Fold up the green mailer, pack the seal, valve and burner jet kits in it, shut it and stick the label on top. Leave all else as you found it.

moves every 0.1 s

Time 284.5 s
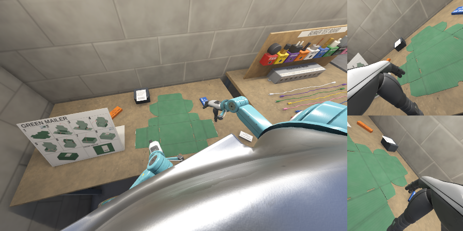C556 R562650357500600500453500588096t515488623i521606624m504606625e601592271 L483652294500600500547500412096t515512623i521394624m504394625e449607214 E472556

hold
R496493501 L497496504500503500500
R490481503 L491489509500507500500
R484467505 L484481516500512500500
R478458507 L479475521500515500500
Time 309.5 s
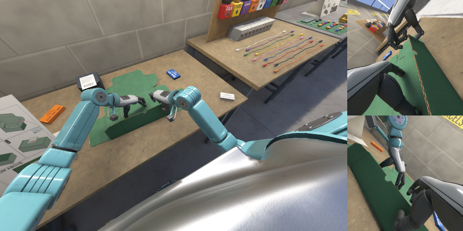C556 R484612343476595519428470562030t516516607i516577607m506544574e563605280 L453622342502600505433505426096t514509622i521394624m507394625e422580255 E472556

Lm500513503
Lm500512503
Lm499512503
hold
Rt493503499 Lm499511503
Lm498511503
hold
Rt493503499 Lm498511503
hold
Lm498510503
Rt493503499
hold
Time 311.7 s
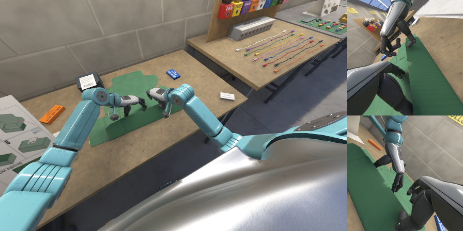C556 R479613349476595520427469561029t512517606i516577607m506544574e561604285 L453623341501600503433503426096t517507622i521394624m504399625e422579255 E472556

Lt501501500m499492500
Rt503500500
Rt503500500 L497519497m499491500
Lm498490500
Lm498489500
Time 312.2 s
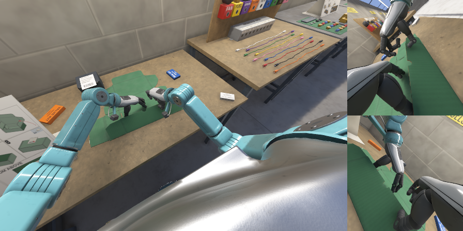C556 R479613349476595520427469561029t516517607i516577607m506544574e561604285 L453623341501600503433503426096t518507622i521394624m504397626e422579255 E472556

Lm498489500
Rt502499500 Lm498490499
hold
hold
Lm500498500
Lm500499500
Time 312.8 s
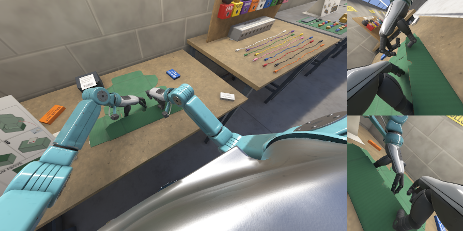C556 R479613349476595520427469561029t517517607i516577607m506544574e561604285 L453623341500600502433501426096t518507622i521394624m503388624e423579255 E472556

Rt500499500 Lt500501500m500501501
Lm500502501
Lm500503501
Rt499499500 Lm501504501
Lt499500501m501504502
Lm501505502
Lm501506502
Lt499500500m501507502
Rt499499500 Lm501508502
R501503502t499498501
R506499494500499500500 Lm501509502
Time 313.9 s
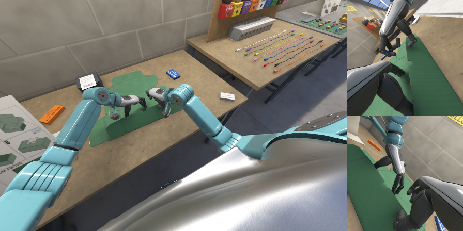C556 R479613349476595520427469561030t516516607i516577607m506544574e560604285 L453623342500600502433502426096t518508622i521394624m504390624e423579255 E472556

R513493482501498501500t499499500 Lt498499500m501510502
R520494474501497502500
R525499473501496502500t499500500 Lm501511503
R531503481502495502500 Lm501512503
R537503493502493502500t500501500
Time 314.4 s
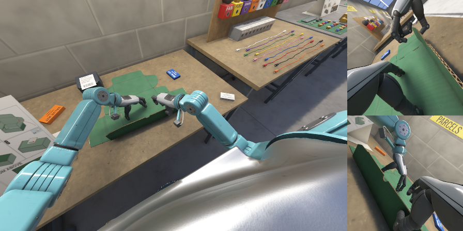C556 R490611337472594521425465556031t515515607i516577607m506544574e575604276 L453623342501600502433502426096t518509622i521394624m504390625e423579255 E472556

R539504504501491502500 Lt497499500m502513503
R538505511501490502500 Lm502514502
R532506513501491502500 Lm502515502
R526505512500493501500
R513504513500492501500 Lm502515502
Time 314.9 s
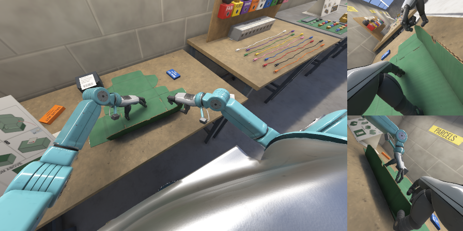C556 R507613341466592518418461543030t516516607i516577607m506544574e599592279 L453623342501600502433502425096t517509622i521394624m504392625e423579255 E472556

R499502517500489502500 Lt496498500m501514503
R488500520500486501500
R482496521499486499500 Lm501513503
R478495518499486498500
R475495514499486498500 Lm501512503
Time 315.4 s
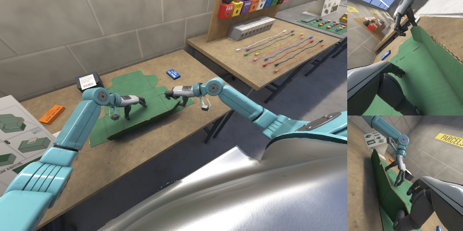C556 R502612350462592510411461523030t516516607i516577607m506544574e596586296 L453623342501600503433503425096t517509622i521394624m504394625e423579255 E472556

R472497509499485497500
R470498504499485496500t500501499 Lt496498500
R469500498500486495500 Lt495498500
R470503492500486495500 Lm501511502
R472506487500486495500
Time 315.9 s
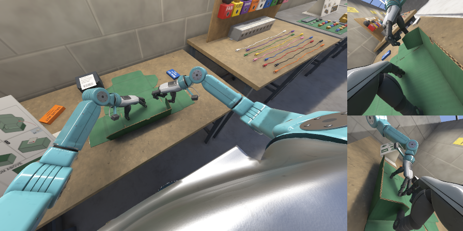C556 R487611349468595500405468499029t516516607i516577607m506544574e579585309 L453623342501600503434503425096t517509622i521394624m504394626e423580254 E472556

R474509483500486495500
R478510480500487496500
R483510478500488497500 Lm501510502
R488510476501489498500t500499500
R493510475501491498500 Lt494498501
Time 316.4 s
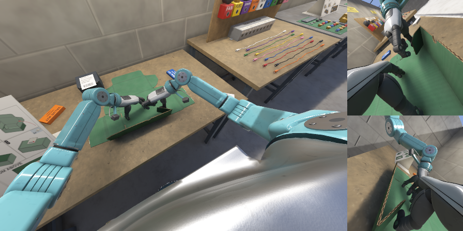C556 R478615339475597494406474478029t516517607i516577607m506544574e570586311 L453623342502600503434503425096t517509622i521394624m504395626e423579254 E472556

R496509481500495498500
hold
R499502499 Lm502509502
Lt494498500
Lm502508502
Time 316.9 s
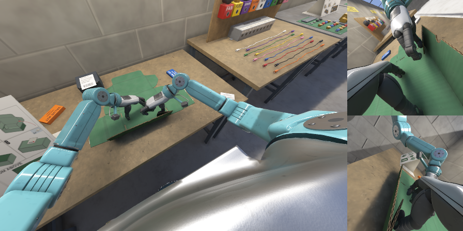C556 R477617333477597493407476472030t516516607i516577607m506544574e569587310 L453623342501600503434503425096t517509623i521394624m504395626e423579255 E472556

hold
Rt501499500
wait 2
Lm502507501
hold
Lt493498499
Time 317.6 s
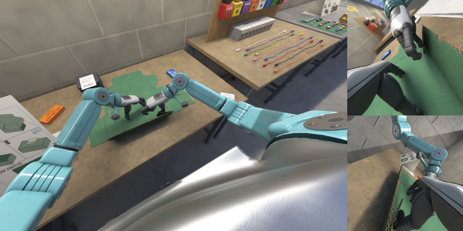C556 R477617333477597493407476472030t516516607i516577607m506544574e569587310 L453623342501600502434502425096t517509623i521394624m504394625e423579255 E472556

hold
Rt500501500
Lt493498500
hold
Lm501507503
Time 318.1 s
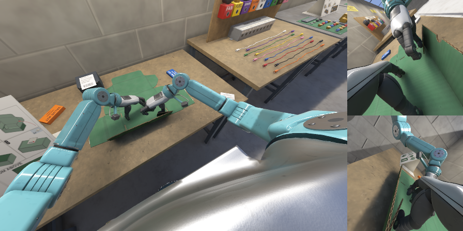C556 R477617333477597493407476472029t516516607i516577607m506544574e569587310 L453623342501600502434502425096t516509622i521394624m504394625e423579255 E472556

hold
hold
Rt500499499 Lt492498500
hold
Lm502507502
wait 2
Rt501499500
Lm502506502
R499501502
R501497512499500501500
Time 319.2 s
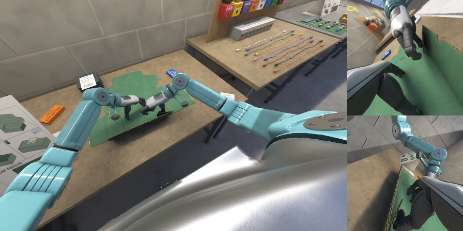C556 R477617333477597493407476472030t516516607i516577607m506544574e569587310 L453623342501600502434503425096t516509622i521394624m504394626e423579255 E472556

R504492526499501503500t500499500
R512486533499504503500
R521483531500508502500 Lt491498499
R528481524500510500500t499500500 Lm502506501
R531481515500510500500
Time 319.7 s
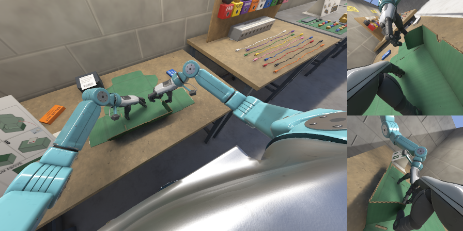C556 R487608347473596495405472483030t516516607i516577607m506544574e574583313 L453623342501600502434503425096t514508622i521394624m504394625e423580254 E472556

R524487520501511499500 Lt493498500
R512495532503513498500 Lm501506502
R503502542504515497500
R500506546505515497500 Lt496498500
R499511548504515497500 Lt497498500
